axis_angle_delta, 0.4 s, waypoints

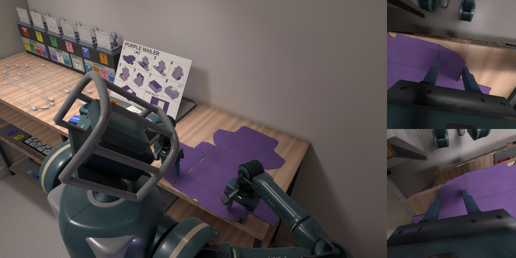R 380 -166 886, 0 11 -99, -1 99 11, 50. L 379 135 886, -1 -11 -99, 0 99 -11, 51. Base. Camera -213 -426 1726, 62 48 -61, 62 -78 2

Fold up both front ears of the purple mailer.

right position: 0.0 2.9 3.6; rotation: 0.99 -0.15 0.00 1.6; gripper: 4.7
left position: 0.1 -2.9 3.6; rotation: -0.98 -0.20 0.02 1.5; gripper: 4.7
base: 0.0 0.0 0.0
